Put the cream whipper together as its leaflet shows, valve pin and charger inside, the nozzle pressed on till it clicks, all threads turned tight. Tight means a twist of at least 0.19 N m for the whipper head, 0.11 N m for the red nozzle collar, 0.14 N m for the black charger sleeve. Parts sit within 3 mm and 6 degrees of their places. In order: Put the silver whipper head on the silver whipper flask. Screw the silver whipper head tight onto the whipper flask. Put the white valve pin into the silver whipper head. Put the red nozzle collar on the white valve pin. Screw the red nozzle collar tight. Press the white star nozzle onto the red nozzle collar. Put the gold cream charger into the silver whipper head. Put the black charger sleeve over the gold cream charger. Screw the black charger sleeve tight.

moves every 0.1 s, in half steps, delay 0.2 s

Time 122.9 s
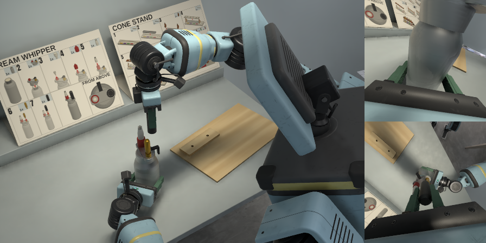C540 R466739523501600500521500402026e532700559 L461800530530524592595500469077e490781417

hold
hold
hold
hold
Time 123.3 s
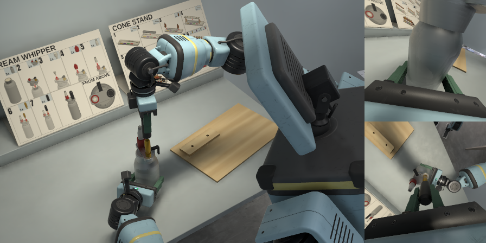C540 R464741522500600500525500403026e530701557 L461800530530524592595500469077e490781417

hold
hold
hold
hold
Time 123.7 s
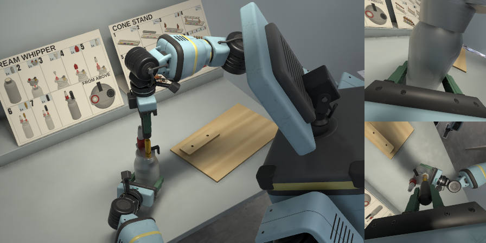C540 R464741522500600500525500403026e530701557 L461800530530524592595500469077e490781417

R499508502
R501518503
R501522503
R500524500
